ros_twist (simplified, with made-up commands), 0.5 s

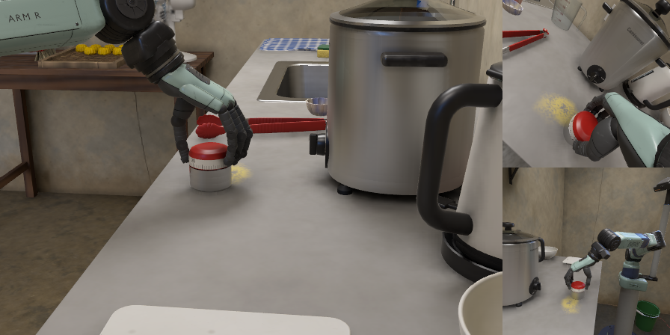R 366 644 959, -1 0 -100, 98 18 -1, 54, tips 16 13 124, 21 82 125, 4 82 125, -13 74 121, -28 77 110. Camera 547 -247 1254, -12 94 -33, 99 13 -1

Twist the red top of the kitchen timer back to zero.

twist: {linear: {x: -0.004, y: -0.005, z: -0.001}, angular: {x: 0.00, y: 0.00, z: 1.68}}
gripper: {position: 0.039}
thumb: {thumb_x: 0.001, thumb_y: 0.001, thumb_z: -0.002}
index: {index_x: 0.000, index_y: 0.000, index_z: 0.000}
middle: {middle_x: 0.000, middle_y: 0.000, middle_z: 0.000}
ring: {ring_x: 0.001, ring_y: 0.003, ring_z: 0.001}
little: {little_x: 0.000, little_y: 0.000, little_z: 0.000}
